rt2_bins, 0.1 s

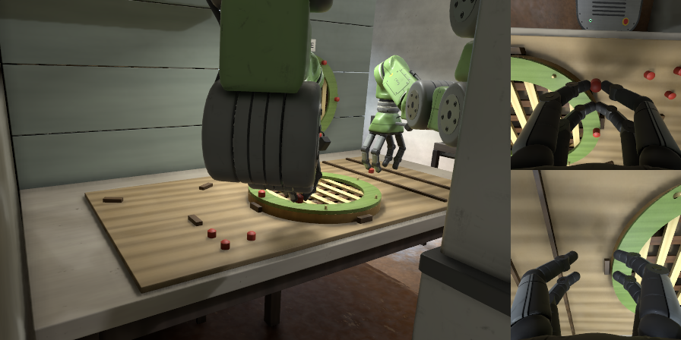R 480 -463 94, 0 0 -100, 0 100 0, 52, tips 18 -34 146, 18 34 147, -18 35 146, -18 -34 147. L 401 -92 89, 0 1 -100, 0 100 1, 13, tips 19 14 146, 18 -15 147, -18 -6 146, -18 6 145. Base. Camera -240 411 350, 82 -51 -25, -52 -85 3

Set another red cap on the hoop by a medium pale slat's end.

0 128 128 128 128 128 128 150 128 128 128 128 128 128 128 128 128 128 128 128 129 113 127 128 128 128 255 128 128 128 128 128 128 128 128 128 128 128 128 128 128 128
